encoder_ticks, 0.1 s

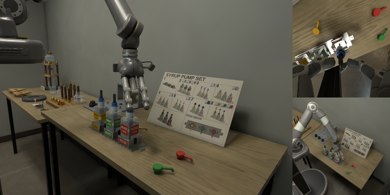R joints -18 50 -53 124 54 46 12, 441 -214 179, 0 -5 -100, -25 -97 5, 26, tips 0 -26 157, 30 121 161, 0 23 160, -30 119 162. Torso joints 922. Base. Camera 88 -882 381, 52 82 -23, 85 -53 3
1843,2620,1447,3462,2658,2566,2181,26,0,-26,157,30,121,161,0,23,160,-30,119,162,922,0,0,2048

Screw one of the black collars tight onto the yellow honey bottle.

1828,2602,1424,3465,2625,2581,2197,27,0,-27,157,30,124,158,0,24,160,-30,124,157,922,0,0,2048
